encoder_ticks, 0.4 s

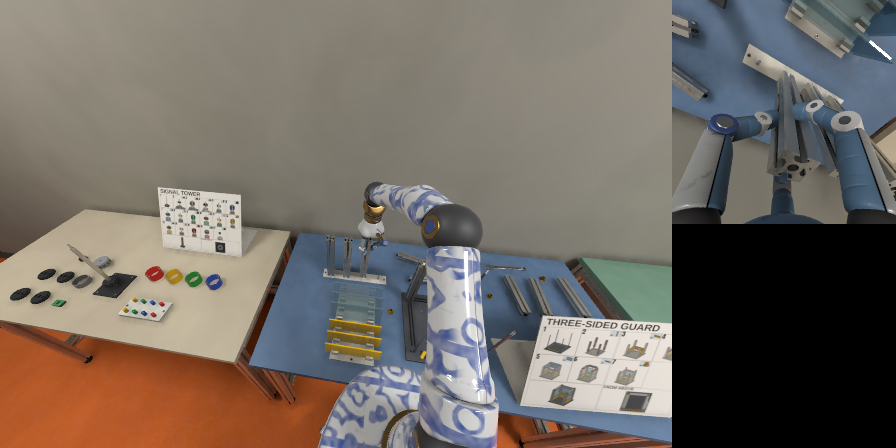R joints 1 49 26 73 -21 62 -64, 613 135 204, 0 1 -100, 0 100 1, 18, tips 0 -12 143, 18 6 145, -18 7 145. Torso joints 583. Base. Camera 23 165 854, 73 12 -67, 16 -99 0
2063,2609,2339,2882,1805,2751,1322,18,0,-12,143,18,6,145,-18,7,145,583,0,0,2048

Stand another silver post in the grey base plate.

2064,2590,2345,2863,1814,2789,1315,3,0,5,132,-13,-6,125,13,-4,125,583,0,0,2048
